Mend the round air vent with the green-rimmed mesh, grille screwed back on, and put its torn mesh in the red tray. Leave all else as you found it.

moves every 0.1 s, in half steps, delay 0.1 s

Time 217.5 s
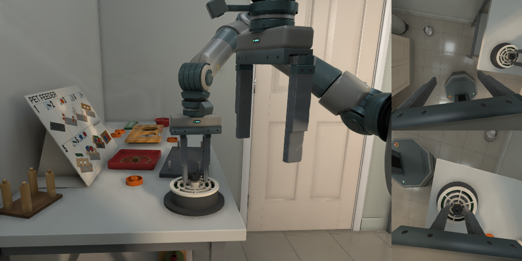C513 R501575433500600500403500476043e544473498 L528532363500600500466500594128e583480299

R502498499500356500500e483544523
R502498499500354500500
R502498499500354500500
R502498499500358500500
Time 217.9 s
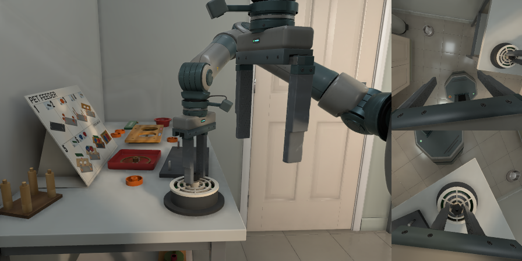C513 R501575434500600500451501413043e542480503 L528532363500600500466500594128e583480299

R502496499500362500500
R504496498500362500500
R504498498500360500500
R504498498500356500500e488534511
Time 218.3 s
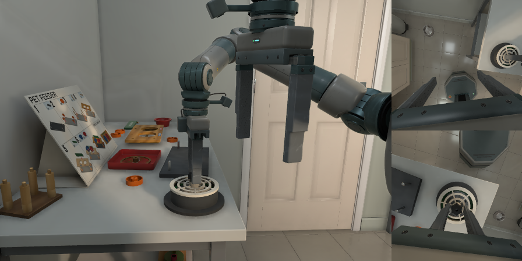C513 R501575434500600501527501404043e541484505 L528532363500600500466500594128e583480299

R501498497500354500500
R502498499499354498500
R502498499499354498500e489532508
R502498499500354500500
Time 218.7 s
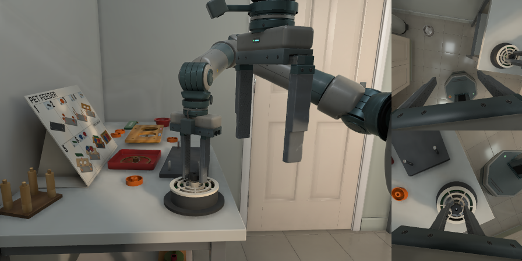C513 R501575433500600500589500454043e539489507 L528532363500600500466500594128e583480299

R502498499500354500500e489532506
R502498499500354500500
R502496499500354500500
R502496499500354500500e490526503
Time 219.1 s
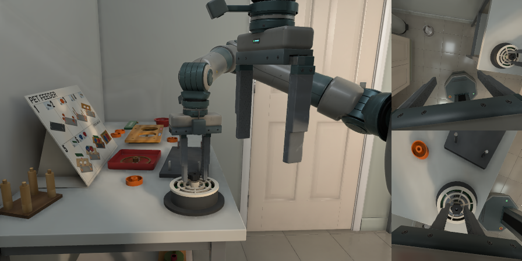C513 R501575433500600500594500535043e538493509 L528532363500600500466500594128e583480299

R504496498500354500500
R504498498500354500500e489528501
R504498498500354500500
R502498499500360500500e497500495
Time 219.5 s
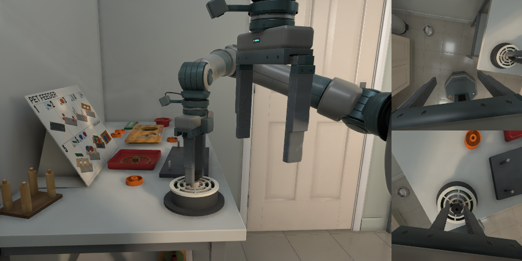C513 R501575433500600500538500593043e537497510 L528532363500600500466500594128e583480299

R502498499500372500500e506468485
R502496499500406500500e507460483
hold
hold
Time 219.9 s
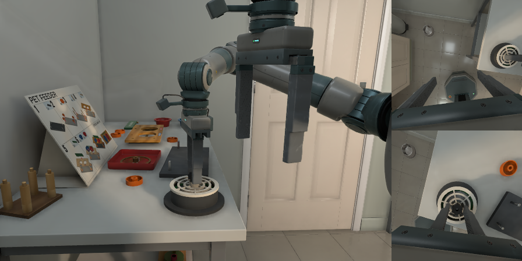C513 R501575433500600500472501596043e538494509 L528532363500600500466500594128e583480299

hold
hold
hold
R504498498501500502460
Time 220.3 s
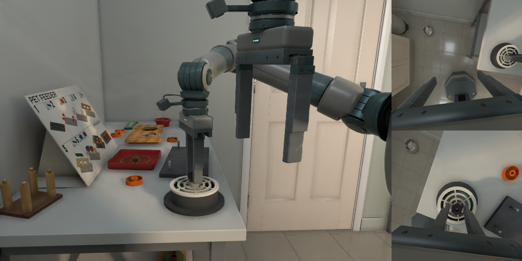C513 R501575433500600500468501595043e538493508 L528532363500600500466500594128e583480299

R504498498501500502460
R503498496500500500470
hold
R504498498500510500500e501488493
R504498498500538500500e506470485
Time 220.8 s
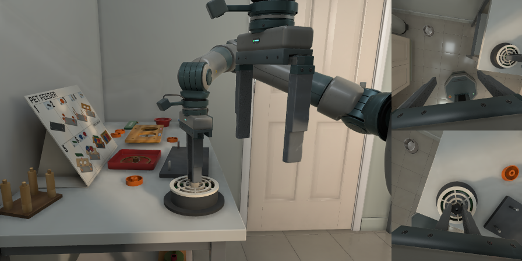C513 R501575433500600500468500595030e538493508 L528532363500600500466500594128e583480299

R504500498500572500500
R504500498500604500500
R504500498500622500500
R504500498500632500500
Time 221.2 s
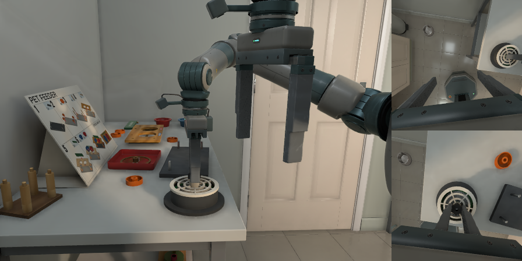C513 R501575433500600500499500600030e540488507 L528532363500600500466500594128e583480299

R504500498500636500500e505476484
R503500496500636500500e502486487
R503500496500634500500
R503500496500634500500e502480483
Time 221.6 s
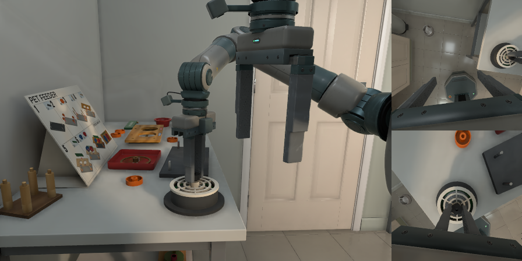C513 R501575433500600500567500574030e541483505 L528532363500600500466500594128e583480299

R503500496500636500500
R504500498500638500500
R504500498500638500500e507466471
R504500498500638500500
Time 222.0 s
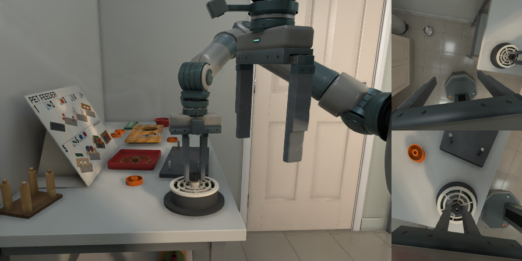C513 R501575434500600500600500508030e542478502 L528532363500600500466500594128e583480299

R504500498502638499500
R503500496500638500500e508464461
R503500496500638500500e507470467
R503500496500636500500e499490482
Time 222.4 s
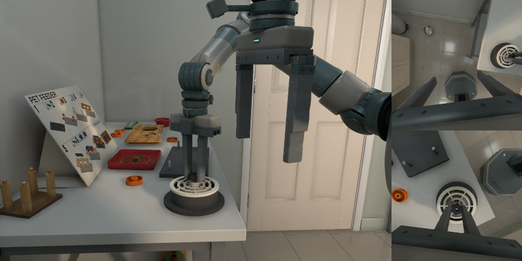C513 R501575433500600500577500436030e545472497 L528532363500600500466500594128e583480299

R504500498500634500500e498496488
R504500498500632500500e494506497
R504500498500630500500e494504494
R504500498500630500500e494506497
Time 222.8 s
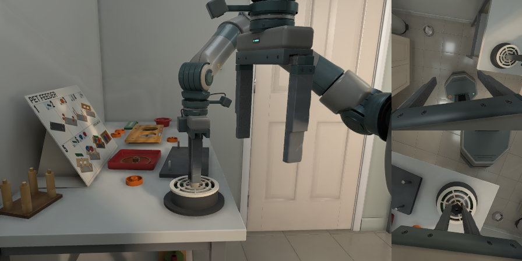C513 R501575433500600500511500401030e546470495 L528532363500600500466500594128e583480299

R504500498500630500500e493506495
R503500496500632500500e494504494
R503500496500632500500e494508497
R503500496500634500500e495500491
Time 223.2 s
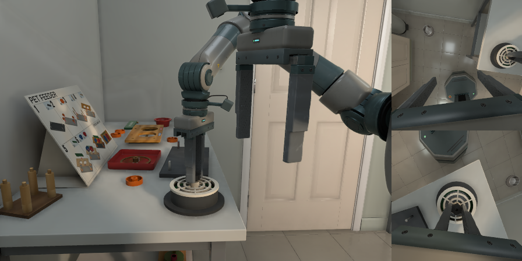C513 R501575433500600500442500418030e545470495 L528532363500600500466500594128e583480299

R504500498500634500500
R504500498500630500500e497496490
R504500498500620500500e493512504
R504500498500586500500
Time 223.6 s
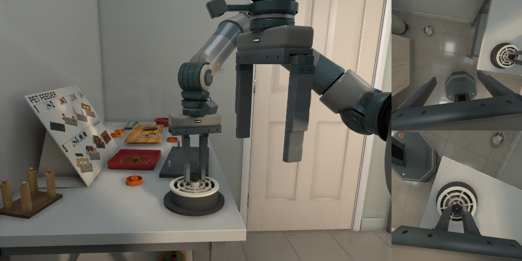C513 R501575433500600500402500480030e546468494 L528532363500600500466500594128e583480299

R504500498500550500500
hold
hold
hold
